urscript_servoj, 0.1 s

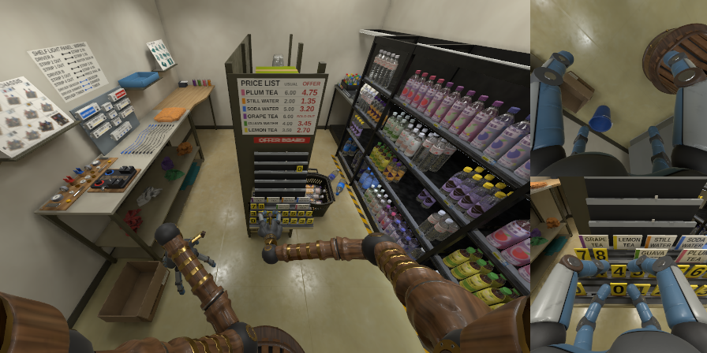R joints 32 50 -124 92 -28 -75 -114, 713 -27 90, 93 0 -37, -27 -71 -65, 53, tips 0 -36 179, 36 0 179, 0 36 179, -36 0 179. L joints 101 -25 -65 121 -24 -108 44, 445 355 98, 0 0 -100, 0 -100 0, 195, tips 0 110 179, 110 0 179, 0 -110 179, -110 0 179. Torso joints 544. Base. Head 0 43. Camera 119 -1 974, 73 0 -68, 0 -100 0
servoj([0.5524, 0.8732, -2.1695, 1.5973, -0.4933, -1.3149, -1.9949]) # right
rq_move(186) # right
set_thumb([0.000, -0.036, 0.179]) # right
set_index([0.036, 0.000, 0.179]) # right
set_middle([0.000, 0.036, 0.179]) # right
set_ring([-0.036, 0.000, 0.179]) # right
servoj([1.7565, -0.4441, -1.1292, 2.1154, -0.4208, -1.8849, 0.7646]) # left
rq_move(0) # left
set_thumb([0.000, 0.110, 0.179]) # left
set_index([0.110, 0.000, 0.179]) # left
set_middle([0.000, -0.110, 0.179]) # left
set_ring([-0.110, 0.000, 0.179]) # left
set_torso([0.544])
set_base([0.000, 0.000, 0.0000])
set_head([-0.0013, 0.7492])

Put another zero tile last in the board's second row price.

servoj([0.5525, 0.8651, -2.1600, 1.5765, -0.4991, -1.2940, -1.9955]) # right
rq_move(192) # right
set_thumb([0.000, -0.035, 0.179]) # right
set_index([0.034, 0.000, 0.179]) # right
set_middle([0.000, 0.033, 0.179]) # right
set_ring([-0.033, 0.000, 0.179]) # right
servoj([1.7561, -0.4443, -1.1284, 2.1155, -0.4207, -1.8846, 0.7642]) # left
set_head([-0.0023, 0.7498])
